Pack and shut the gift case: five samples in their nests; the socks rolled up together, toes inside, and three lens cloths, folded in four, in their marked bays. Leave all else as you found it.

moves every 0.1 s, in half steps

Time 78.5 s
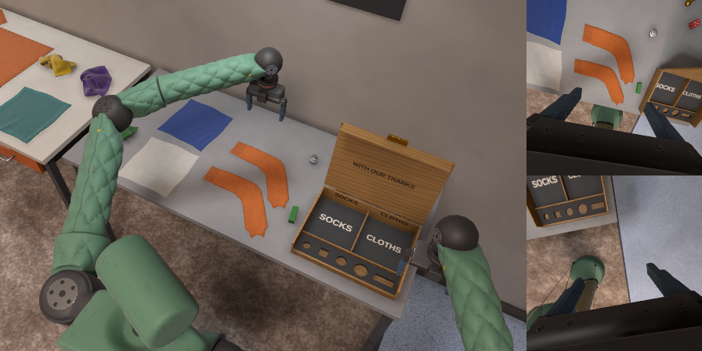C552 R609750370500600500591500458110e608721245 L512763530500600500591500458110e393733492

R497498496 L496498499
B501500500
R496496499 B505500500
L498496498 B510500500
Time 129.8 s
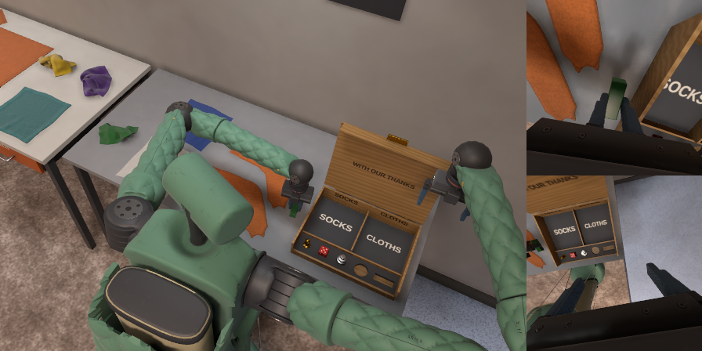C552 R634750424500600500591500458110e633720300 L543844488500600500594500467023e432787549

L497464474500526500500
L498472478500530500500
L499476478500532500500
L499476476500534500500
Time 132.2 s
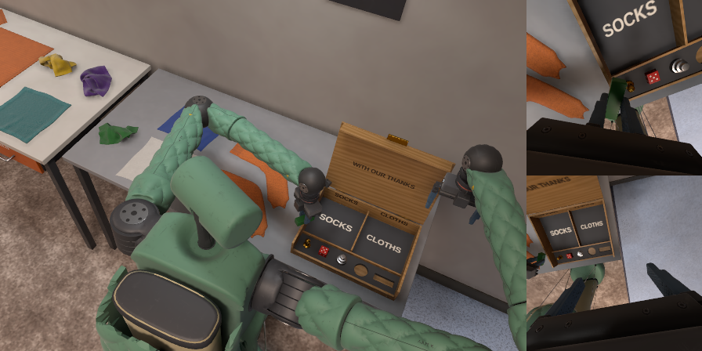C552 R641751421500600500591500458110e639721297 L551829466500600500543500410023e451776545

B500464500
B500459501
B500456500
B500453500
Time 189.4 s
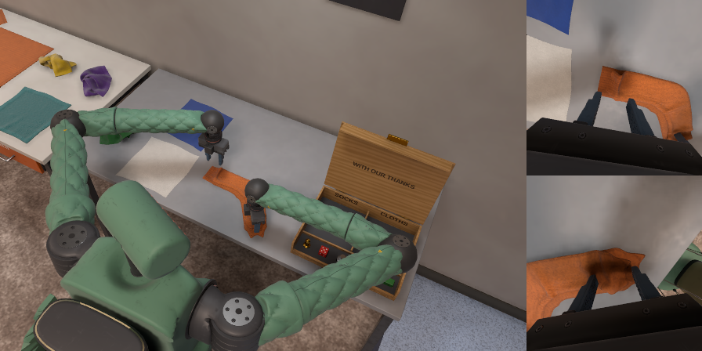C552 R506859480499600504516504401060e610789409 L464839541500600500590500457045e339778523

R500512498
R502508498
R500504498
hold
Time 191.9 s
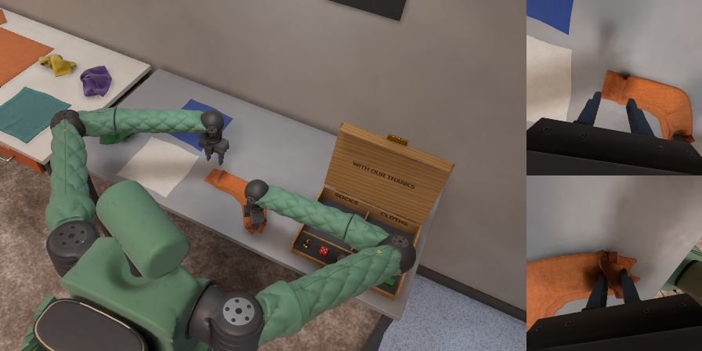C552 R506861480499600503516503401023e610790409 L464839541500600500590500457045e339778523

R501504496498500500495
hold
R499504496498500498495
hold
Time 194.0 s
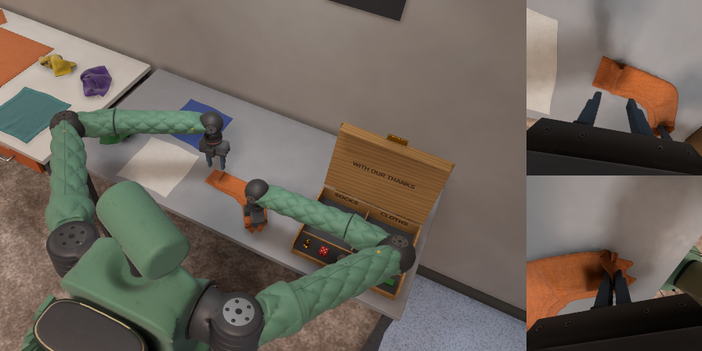C552 R506861480499600502516502401006e610790409 L467839532507599486595489470045e338778523

L515494456476480495500e504508501
L517492452474478495500e506514501
L518488447471474496500e506516501
L520484447469472496500e506514501
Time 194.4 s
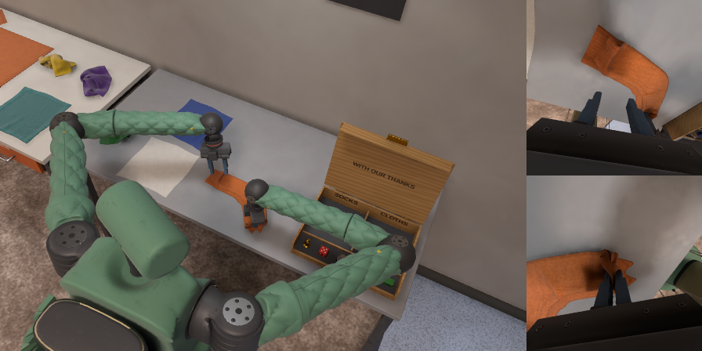C552 R506861480499600502516502401006e610790409 L470838523513594469598483490045e338780522

L521480445467470497500e506512501
L523476442463470497500e502514500
L522470440459468500500e502514500
L524464440455466501500e502512500
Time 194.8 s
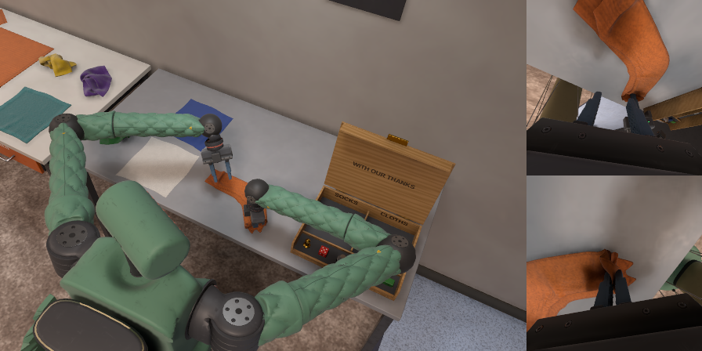C552 R506861480499600502516502401006e610790409 L475833511524583449597483517045e337781522

L525458442452464504500e504516499
L526454446450464506500e504516499
L526446450447464511500e502514500
L527440452444464514500e504520499
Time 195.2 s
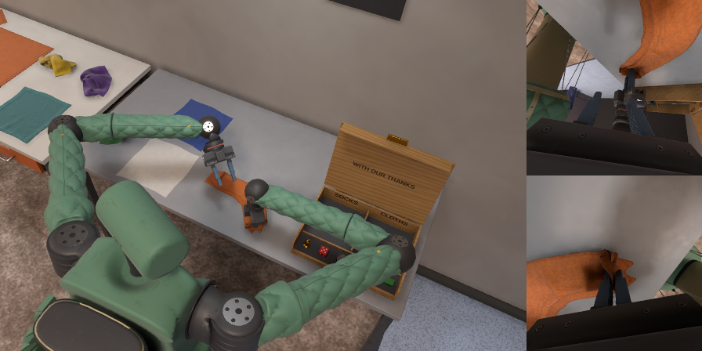C552 R506861480499600502516502401006e610790409 L480823500535562430589500545045e336783521

L528434456440462514500e502520498
L529430461436464517500e500516498
L528426470433466522500e500518498
L528424478430468525500e502522498
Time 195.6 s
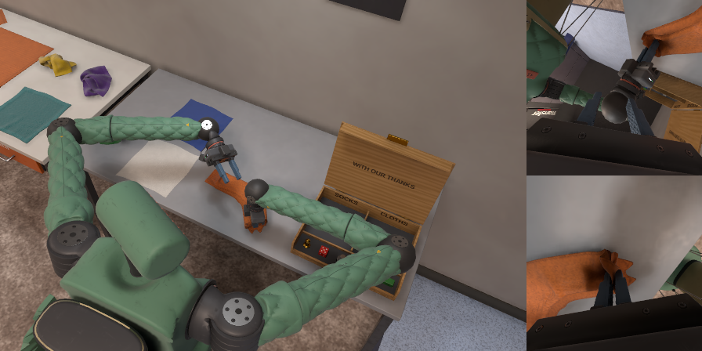C552 R506861480499600502516502401006e610790409 L485811494547537420575531558045e334785521

L526422487426470528500e502520498
L525420495424474528500e502522498
L523418503421476531500e502518498
L523422514419478533500e499520496
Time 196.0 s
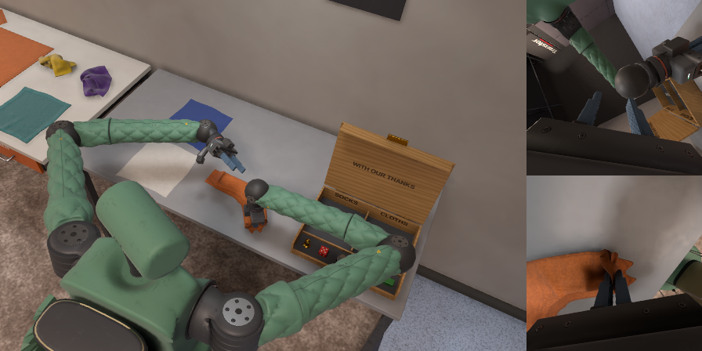C552 R506861480499600502516502401006e610790409 L491792494561499420550578537045e333788520

L521426524417482533500e499520496
L519432533415486532500e499522496
L519436541411490533500e499520496
L518442549409494535500
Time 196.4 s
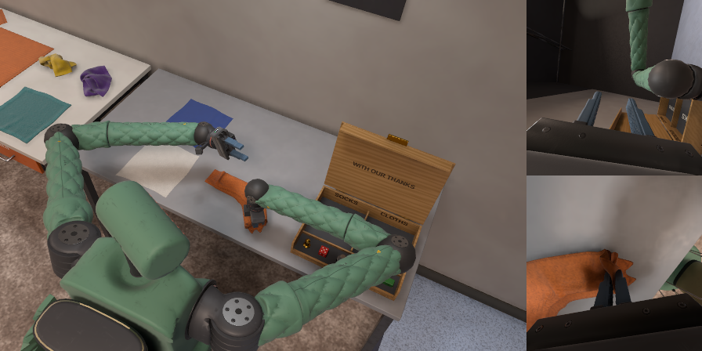C552 R506861480499600502516502401006e610790409 L495779502571470436526595485045e331790519

L517452554409498533500
L514460560406502532500
L513470563406504530500e502516498
L511478565406506528500e500510498
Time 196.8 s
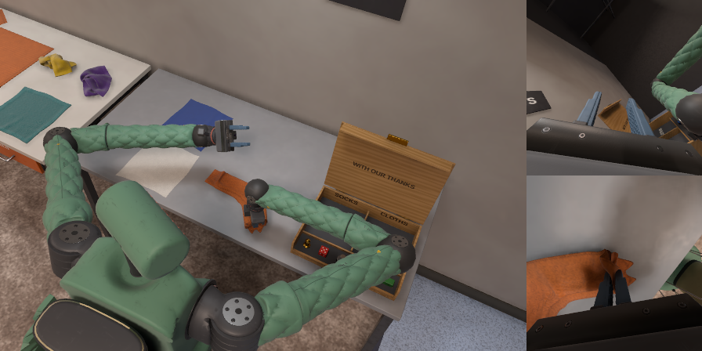C552 R506861480499600502516502401006e610790409 L497772515579453462505568427045e329793517

L511488565404510528500
L509498563403512524500
L509506562402514522500
L505516556406516519500e499514496
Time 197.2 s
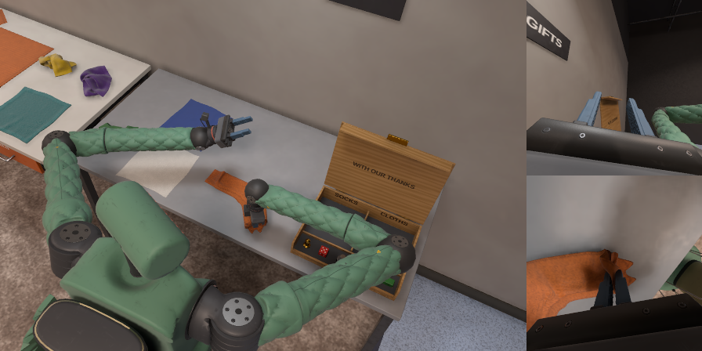C552 R506861480499600502516502401006e610790409 L499773528586450488489504401045e328796516

L505520554406516517500e500506498
L506530550405516515500e500508498
L505534542409516513500e502512498
L503536534410518510500e502510498
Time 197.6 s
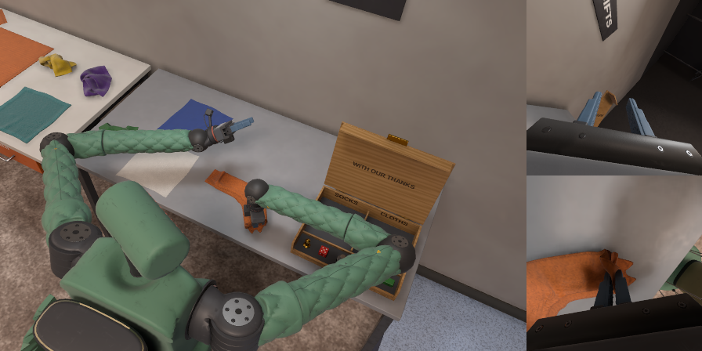C552 R506861480499600502516502401006e610790409 L500779539591459509480440422045e326798515

L504540528410518508500e502512498
L504542522411516506500e502512498
L503542516413516506500e502512498
L502542508415516503500e502512498
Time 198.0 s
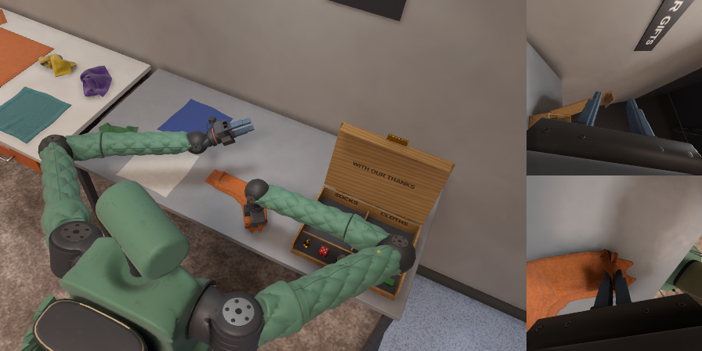C552 R506861480499600502516502401006e610790409 L500789544594472520477405477045e324799513

L500540502419516502500e502512498
L502538498421516502500
L501534494425514501500
L500532490427512501500
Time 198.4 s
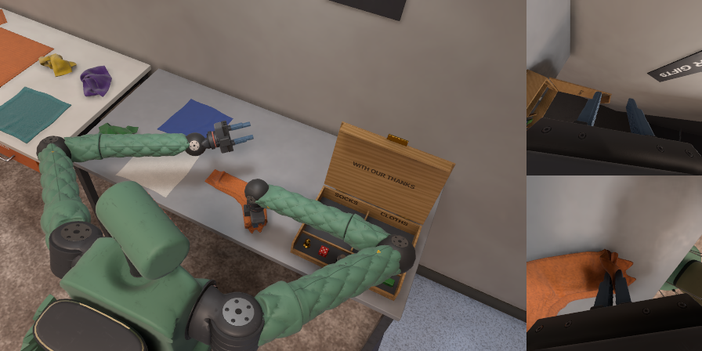C552 R506861480499600502516502401006e610790409 L500797544597485521478409535045e323800513

L500528488431512500500
L501526485434512499500
L501524484438512498500
L500520482440510498500
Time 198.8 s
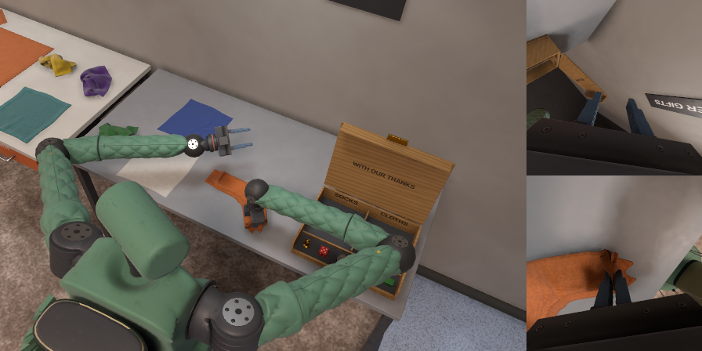C552 R506861480499600502516502401006e610790409 L500803541598494518483436575045e322802512

L500516482445510499500
L500512482451508498500
L498512482455508499500
L498510482457508499500
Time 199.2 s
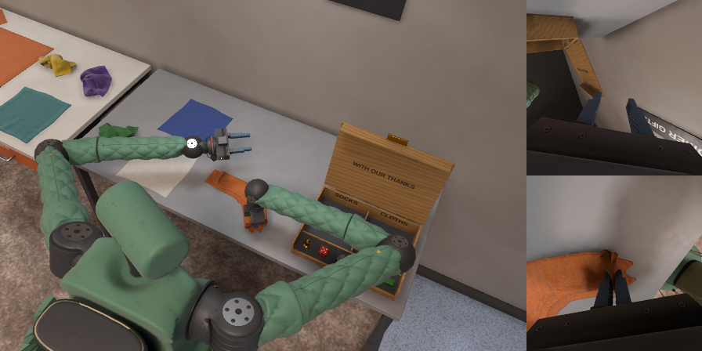C552 R506861480499600502516502401006e610790409 L499806538599498513487467593045e321802511

L501506484463508499500
L501504484467506499500
L499502486471504500500
L500502488475504499500
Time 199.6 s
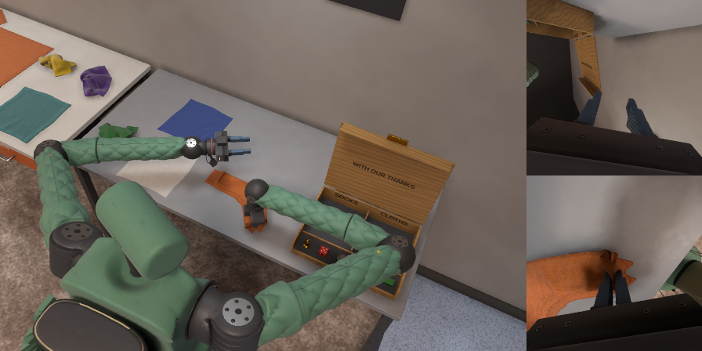C552 R506861480499600502516502401006e610790409 L499808535600500509491490599045e320803510

L500500490479504498500
L500502490484504499500
L501498494490502500500
hold
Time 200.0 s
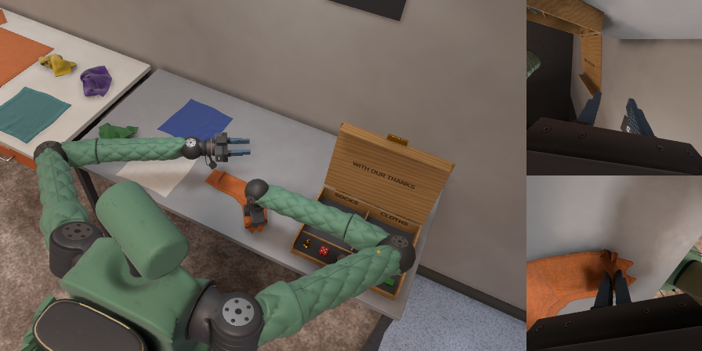C552 R506861480499600502516502401006e610790409 L499809534600501507493500600045e320804510

L501496496498500500500
hold
hold
hold
R500496498 L502496498500500500503
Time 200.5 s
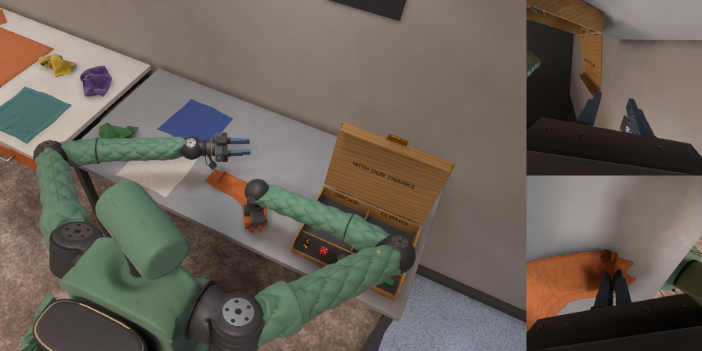C552 R506861480499600502516502401006e610790409 L499809534600501507493501600045e320804510

R500486500 L502498498500500500510
R499470504
R499452506498500498500 L501496496502500500509
R500444510
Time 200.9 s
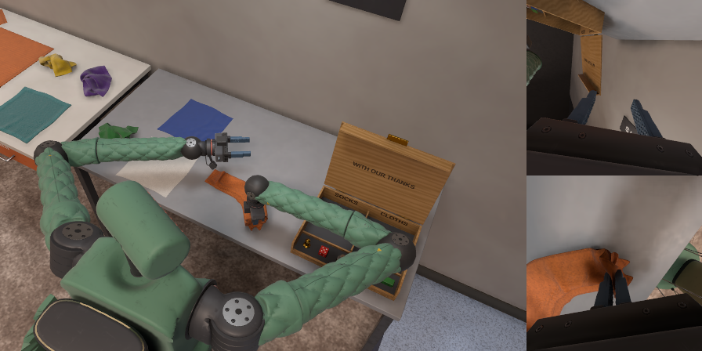C552 R506855481500600501516501401006e609787410 L499809534600501507493501600062e320804510

R502440518e493470518 L501496496500500500503
R502444522500502500500e493468518
R506444527
R508450529498504500500
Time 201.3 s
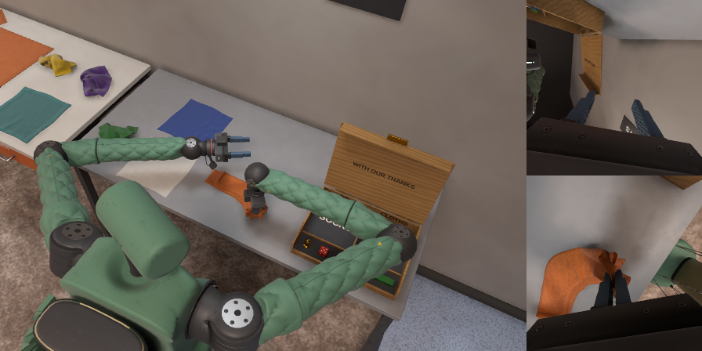C552 R506845485500600501516501401006e609780413 L499808534600500507493501600065e320804510

R508448531
R508450531500504500500
R509450533500504500500
R509450533500504500500
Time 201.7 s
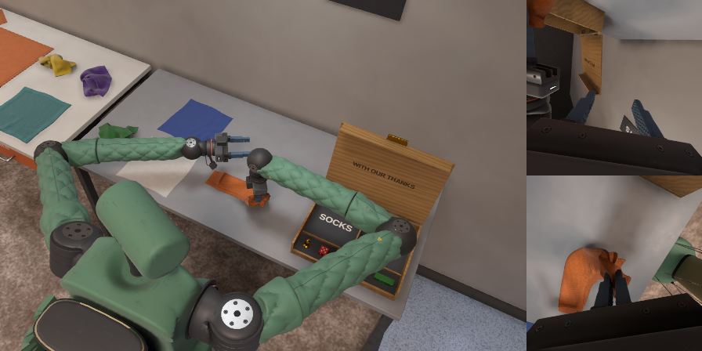C552 R508834493500600500513500401006e607775416 L499809534600500507493501600065e320804510

R509452535500504500500
R509454535502506500500
R510454537
R508454539500504500500
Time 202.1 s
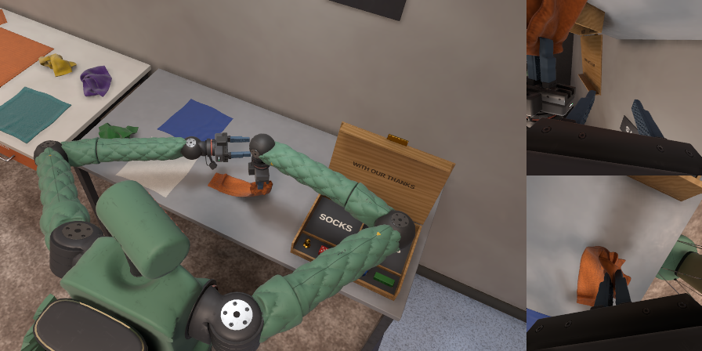C552 R509826500500600500509500400006e606771419 L499809534600500507493501600065e320804510

R507458542500504500500
R507460543
R507462543
R505466546e479486529
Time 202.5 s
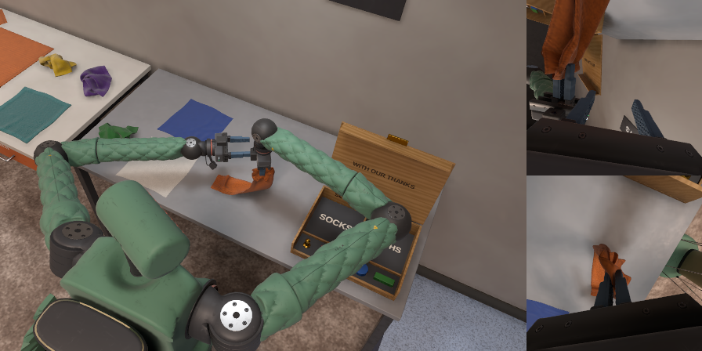C552 R511817509500600500508500400006e602767424 L499809534600500507493501600065e320804510

R506470548e476484532
R507470552
R504474550
R505472552
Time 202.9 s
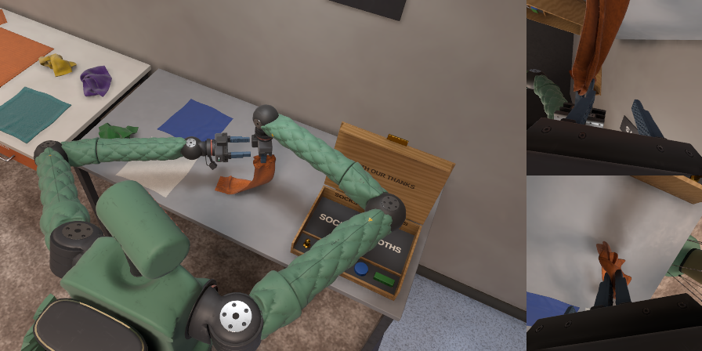C552 R512812520500600500508500400006e598763429 L499809534600500507493501600065e320804510

R505474552
R504476548
R503478544
R503482532
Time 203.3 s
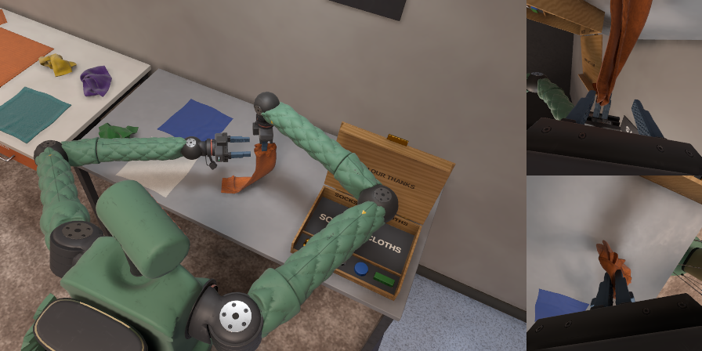C552 R512807532500600500508500400006e593761435 L499809534600500507493501600065e320804510

R502486520
R502492510
hold
hold
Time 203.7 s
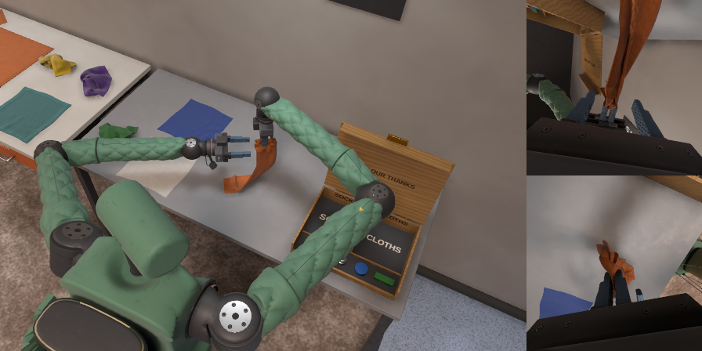C552 R513805535500600500508500400006e592761437 L499809534600500507493501600065e320803510

R501496496500502500500
hold
hold
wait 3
R495498497
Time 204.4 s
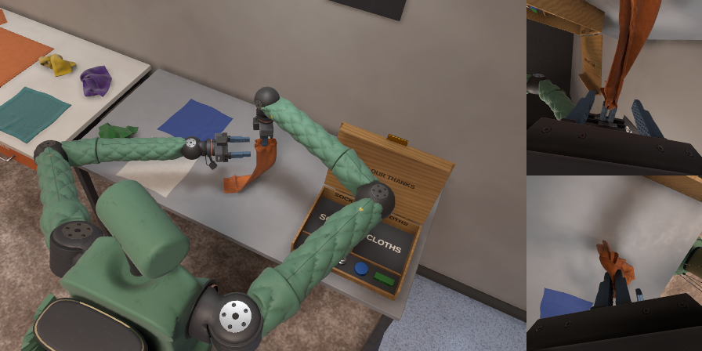C552 R513805535500600500507500400006e592760437 L499809534600500507493501600065e320803510

R489498496
R479496496
R473496495
R466496495
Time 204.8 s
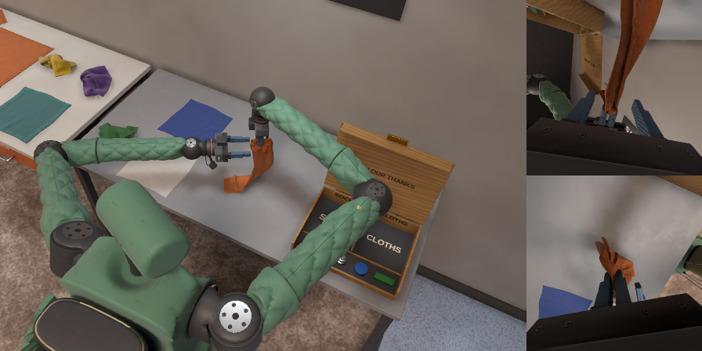C552 R508805535500600500507500400006e590760438 L499809534600500507493501600065e320803510

R462498494
R462496494
R464496493
R466496495
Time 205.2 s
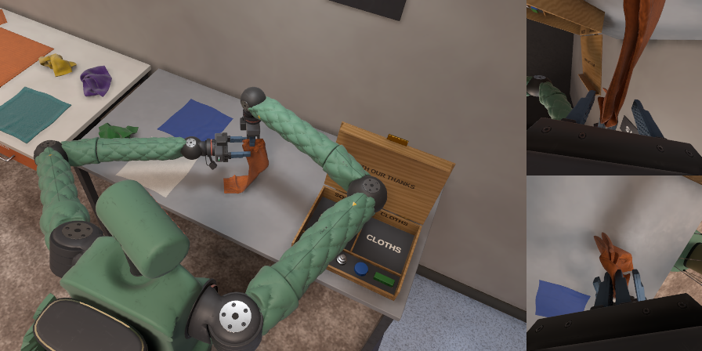C552 R501805534500600500507500400006e587760442 L499809534600500507493501600065e320803510

R468498494
R476496495
R485496497
hold
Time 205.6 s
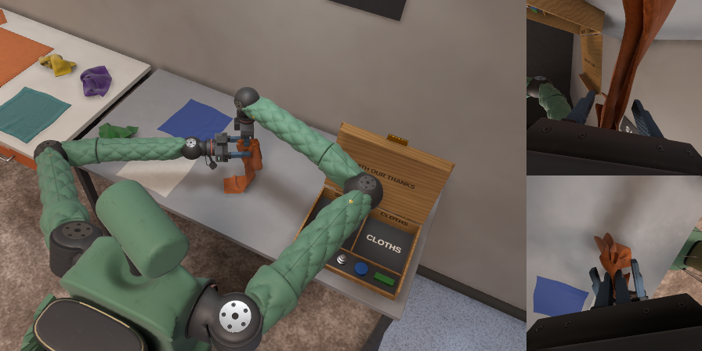C552 R495805534500600500507500400006e584760444 L499809534600500507493501600065e320803510

R499498496
hold
hold
hold
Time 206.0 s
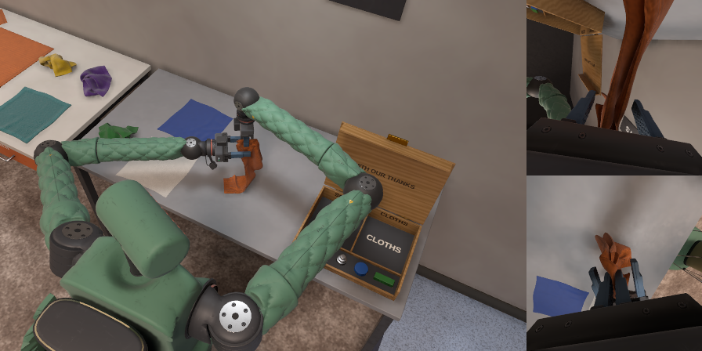C552 R495805534500600500507500400006e584760444 L499809534600500507493501600065e320803510

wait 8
L500496498500500500494
hold
hold
hold
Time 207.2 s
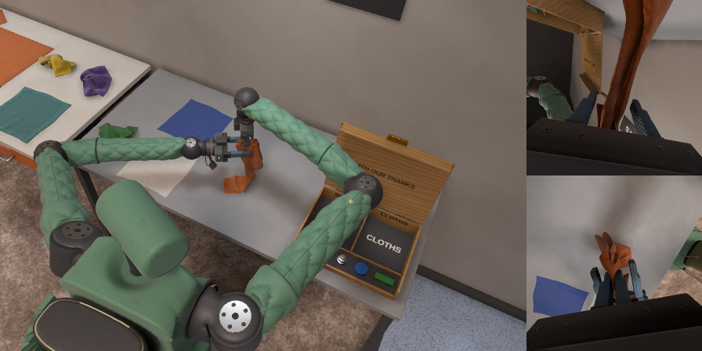C552 R495805534500600500507500400006e584760444 L499809534600500507493501600059e320803510

L501498496502500500494
hold
hold
L502496498
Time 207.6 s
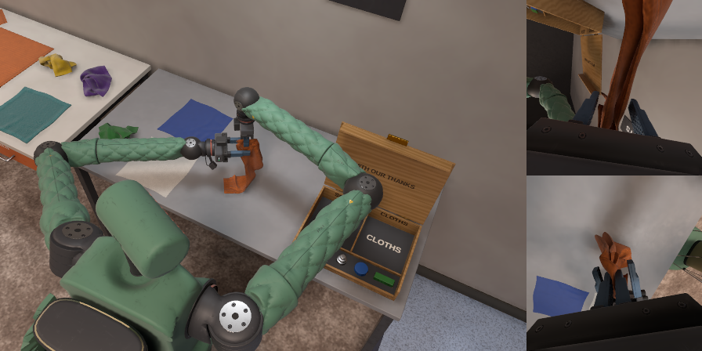C552 R495805534500600500507500400006e584760444 L499809534600500507493500600053e320804510

L502496498500500500494
hold
L502496498500500500496
hold
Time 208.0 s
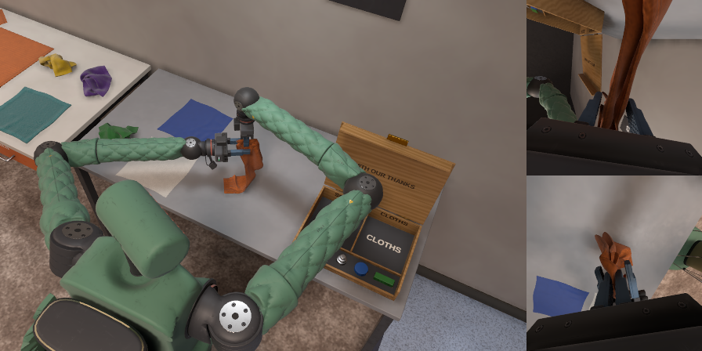C552 R495805534500600500507500400006e584760444 L499808534600500507493500600043e320804510

L501498496500500502494
L501498496
L502494498500500500500
L502496498
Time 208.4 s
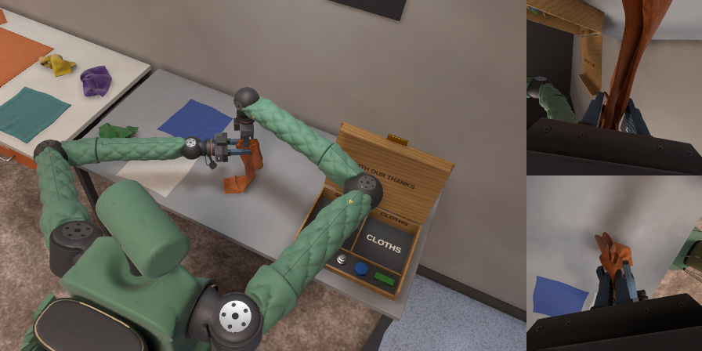C552 R495805534500600500507500400006e584760444 L499809534600501507493501600037e320803510

hold
hold
L501496496500500500494
hold
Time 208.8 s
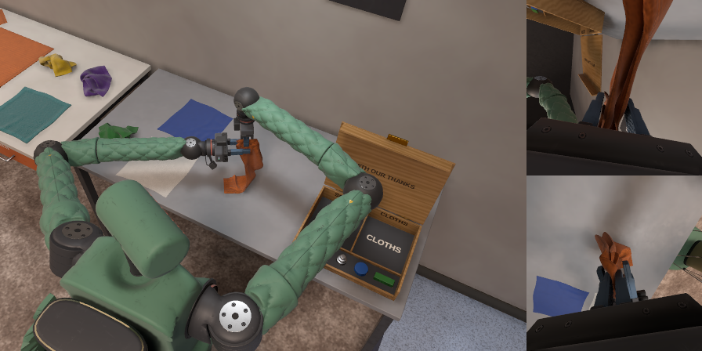C552 R495805534500600500507500400006e584760444 L499809534600500507493501600031e320804510

hold
hold
L502496498500500500494
hold
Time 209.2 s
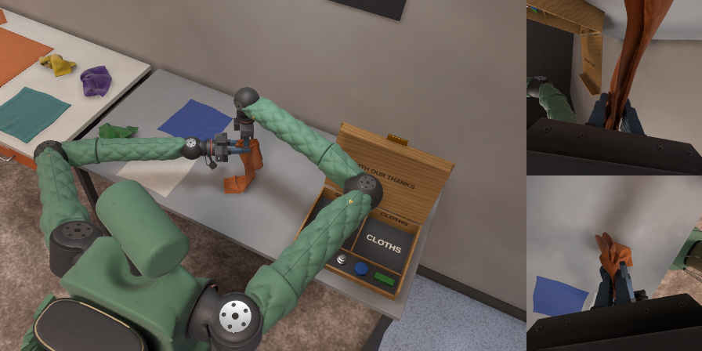C552 R495805534500600500507500400006e584760444 L499809534600500507493501600025e320804510

L502496498500500500497
hold
L502496498502500500494
hold
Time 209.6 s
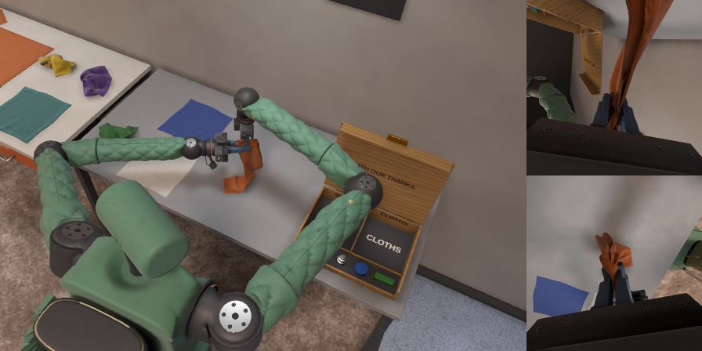C552 R495805534500600500507500400006e584760444 L499808534600500507493500600016e320804510

L501498496500500500497
hold
hold
L502496498
L502496498500500502495
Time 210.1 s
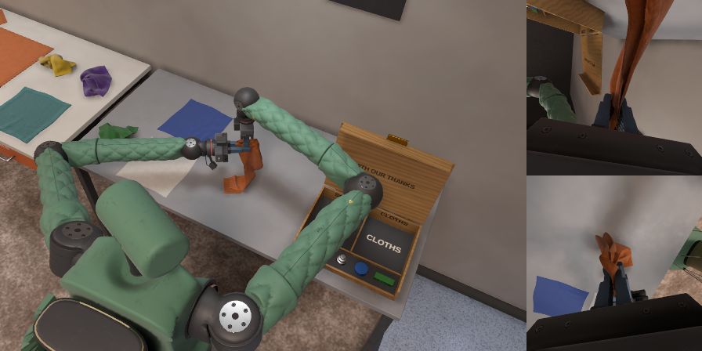C552 R495805534500600500507500400006e584760444 L499809534600500507493501600013e320804510

hold
hold
hold
L502496498500500500497
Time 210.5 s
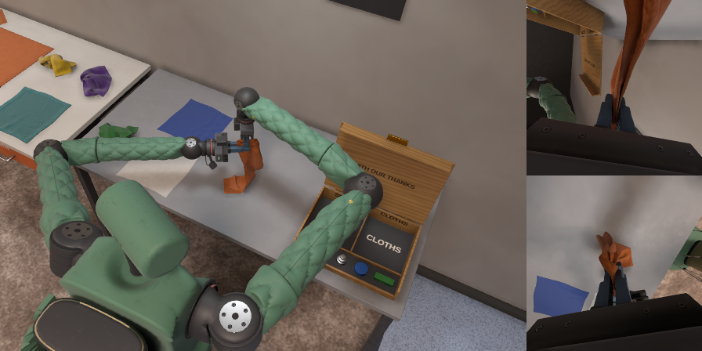C552 R495805534500600500507500400006e584760444 L499809534600501507493501600009e320803510

L502496498500500500504
L502496498500500500504
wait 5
R499498496500500500504
hold
R501498496500498500514
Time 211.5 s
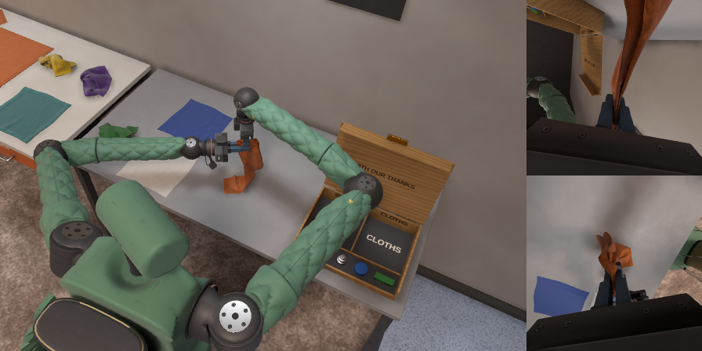C552 R495805534500600500507500400016e584760444 L499809534600501507493501600007e320803510

hold
R502496498
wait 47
R502498498500500500510
hold
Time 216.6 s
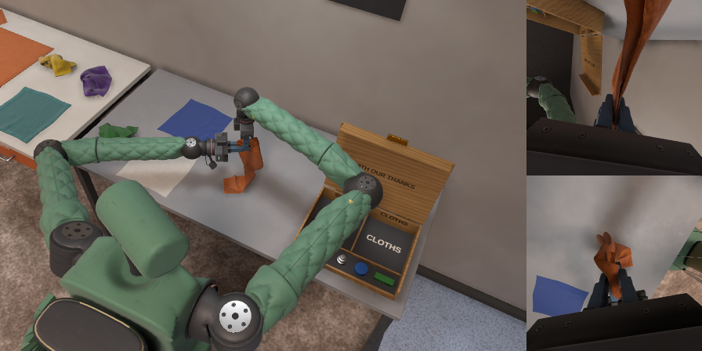C552 R495805534500600500508500400020e584760444 L499808534600501507493501600007e320803510

hold
R499496496
hold
hold
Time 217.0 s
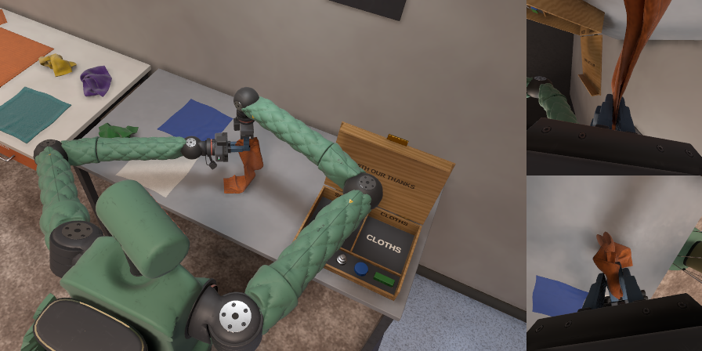C552 R495805534500600500508500400030e584760444 L499808534600501507493501600007e320803510

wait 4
R501496496
hold
hold
R502496498
R502494498500502500503
R504482497
R510468498500500500510
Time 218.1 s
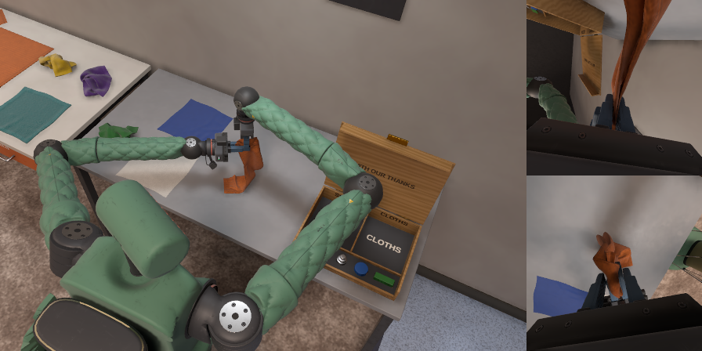C552 R495804534500600500507500400033e584760444 L499809534600501507493501600007e320803510

R524452499
R538446498501500504507
R547458499501500514500
R547480499499500527507
